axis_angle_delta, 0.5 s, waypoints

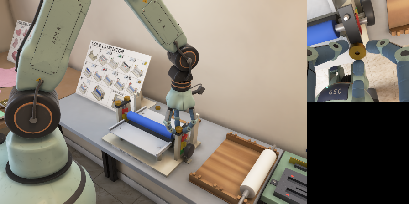R 337 -194 152, 0 0 -100, -71 -70 0, 29, tips 0 -24 146, 19 11 146, -19 12 147. Base. Camera -254 -571 644, 67 55 -49, 63 -77 0

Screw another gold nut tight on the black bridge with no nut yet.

rotation: 0.00 0.00 1.00 64.4; gripper: 3.2; thumb: 0.0 -0.1 0.0; index: 0.2 0.1 0.0; middle: -0.2 0.1 0.0
